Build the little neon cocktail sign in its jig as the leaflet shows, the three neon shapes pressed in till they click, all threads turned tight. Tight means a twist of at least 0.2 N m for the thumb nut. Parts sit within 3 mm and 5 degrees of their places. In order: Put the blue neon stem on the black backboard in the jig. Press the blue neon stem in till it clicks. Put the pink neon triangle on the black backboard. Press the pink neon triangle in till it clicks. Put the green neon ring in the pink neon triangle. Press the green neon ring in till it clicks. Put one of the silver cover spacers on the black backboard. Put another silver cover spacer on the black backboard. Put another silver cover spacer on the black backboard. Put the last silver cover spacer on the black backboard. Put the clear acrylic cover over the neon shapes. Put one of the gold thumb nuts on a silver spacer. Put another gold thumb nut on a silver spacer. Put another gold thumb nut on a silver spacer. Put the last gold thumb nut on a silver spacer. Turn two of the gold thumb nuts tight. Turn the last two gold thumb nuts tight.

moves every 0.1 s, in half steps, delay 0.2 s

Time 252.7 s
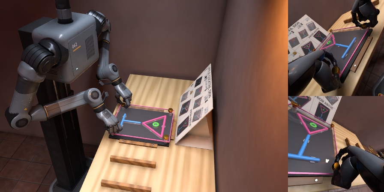C536 R459742501500600500576500435009t515529607i526565609m506544571r487540562e361691472 L471742556500600500422500562009t518472607i525436609m506457569r487460561e436660652

R496500500500538500500 L498500498500538500500t501481491i499519489m500500497r500499498
R496500500500540502500i498481488m500500497r500501498e514508548 L498500498500540500500e558470504
R496500500502540502500 L498500498500540500500m500500497r500499498
R496500502502538502500t507516493i499482489m500500497r500501498 L500500498500540500500t500481491m500499498r500499499
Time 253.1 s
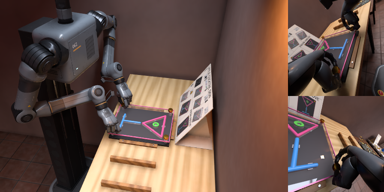C536 R459742501501600500555499417008t514530607i526564609m506544567r487540559e363693483 L472742556500600500442500581009t519472608i525436609m506456566r487459558e445654654

R496500502500538502500 L500500498500540502500t499481491r500499499
R494500502500530502500 L500500500500530502500i499518489m500499499r500499499
Rt507515493m500501499r500501499
R496500500500506500500
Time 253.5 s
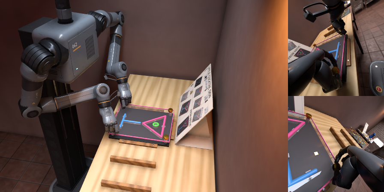C536 R459742501500600500531500405008t514530607i526564609m506544564r487542557e366694492 L471742556500600500466500594010t520473608i525437609m506456564r487458557e456648654

Lt499482492i499517490
Rt507514494i499483490 Lt499483492i499516491
R496500500t502507497i499491496 Lt500492497i499508496
Rt499500500i500499500 Lt501500500i500501500
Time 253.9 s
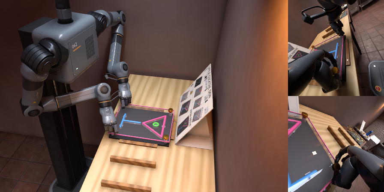C536 R459742501501600500528499404008t515530607i526565609m506545563r486543556e367694495 L471742556500600500469500595010t519472608i525437609m506455563r486457556e458646654

Rt499499500i500501500 Lt501501500i500499500
Rt499498500i500502500 Lt501502500i500498500
Rt499498501i500502500 Lt500503501i500497500
Rt499497500i500503500 Lt500504501i501496500
